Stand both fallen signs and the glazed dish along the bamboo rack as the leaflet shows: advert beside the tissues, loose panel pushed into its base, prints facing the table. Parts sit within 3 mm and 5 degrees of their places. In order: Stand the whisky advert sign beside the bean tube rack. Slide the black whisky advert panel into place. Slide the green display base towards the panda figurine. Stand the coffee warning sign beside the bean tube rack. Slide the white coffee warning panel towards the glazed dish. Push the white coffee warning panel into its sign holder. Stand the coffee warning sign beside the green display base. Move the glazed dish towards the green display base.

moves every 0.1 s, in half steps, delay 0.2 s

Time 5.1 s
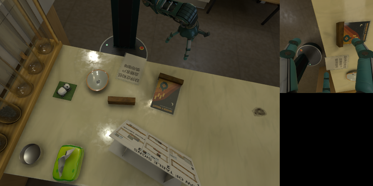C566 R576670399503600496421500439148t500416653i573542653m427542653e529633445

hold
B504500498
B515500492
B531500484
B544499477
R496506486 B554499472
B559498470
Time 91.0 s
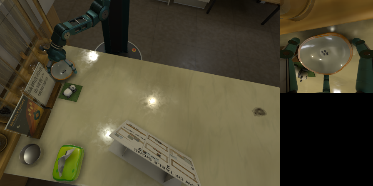C566 R402723387499599483576512564148t500412651i575543651m424544651e458673459

R500484500
R502454501
R513428498496500503500
R537420495489500508500
R560422494483500511500
R575422490476500515500
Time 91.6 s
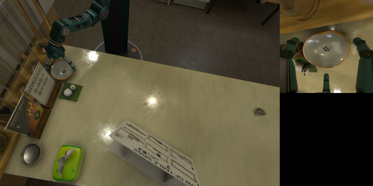C566 R404712387497598481575515564148t500412651i575544651m424544651e461674460

R564438491480500512500
R531470496490500506500
R505494498
hold
hold
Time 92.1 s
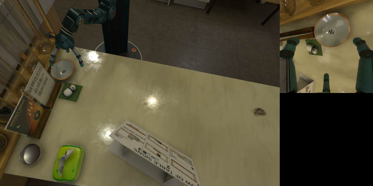C566 R417698385488594467573531560148t500412651i575544651m424544651e468678465

hold
hold
hold
hold
hold
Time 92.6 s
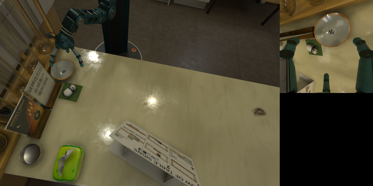C566 R417698385488594467573530561148t500412651i575544651m424544651e468678465

hold
R538486522487500507500
R574472544475500514500
R591466555469500515500
R586468551472500514500
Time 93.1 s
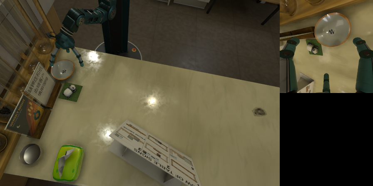C566 R421696388485591462573536559148t500412651i575544651m424544651e475681474

R553480533482500508500
R518494509
hold
R499502497
hold
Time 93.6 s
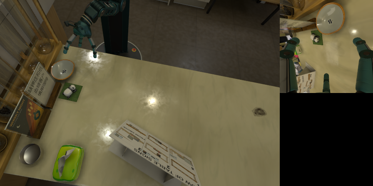C566 R435690396478582448569551551148t500412651i575544651m424544651e483682489

hold
hold
hold
hold
hold
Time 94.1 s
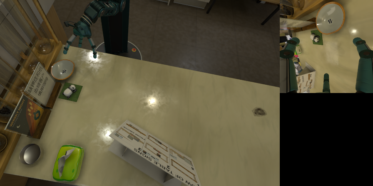C566 R435690396478582448569551551148t500412651i575544651m424544651e483682489

hold
hold
hold
R500500500
hold
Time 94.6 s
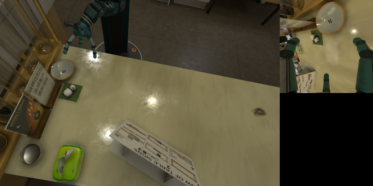C566 R435690396478582448569551551148t500412651i575544651m424544651e483682489

hold
hold
hold
hold
hold
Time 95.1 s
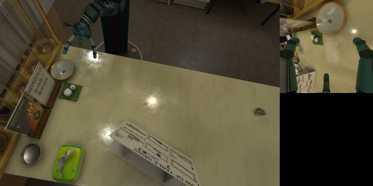C566 R435690396478582448569551551148t500412651i575544651m424544651e483682489

done
